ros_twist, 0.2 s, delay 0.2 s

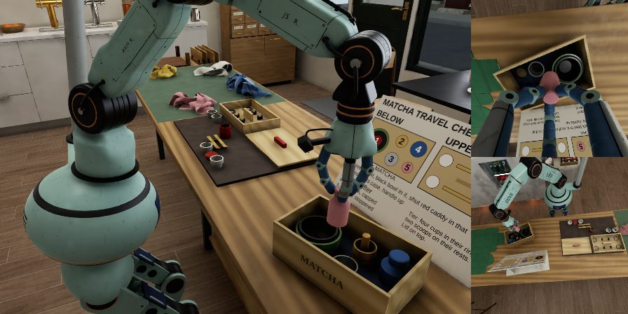R 347 -435 204, -1 1 -100, 58 82 0, 19, tips 0 -16 146, 17 10 146, -15 9 146. Base. Camera -55 -878 583, 34 82 -47, 92 -39 -2

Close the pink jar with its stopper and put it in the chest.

twist: {linear: {x: 0.024, y: -0.194, z: -0.087}, angular: {x: 0.02, y: -0.02, z: 0.20}}
gripper: {position: 0.004}
thumb: {thumb_x: 0.000, thumb_y: 0.000, thumb_z: 0.000}
index: {index_x: 0.000, index_y: 0.000, index_z: 0.000}
middle: {middle_x: 0.000, middle_y: 0.000, middle_z: 0.000}
cmd_vel: {linear: {x: 0.000, y: 0.000}, angular: {z: 0.00}}
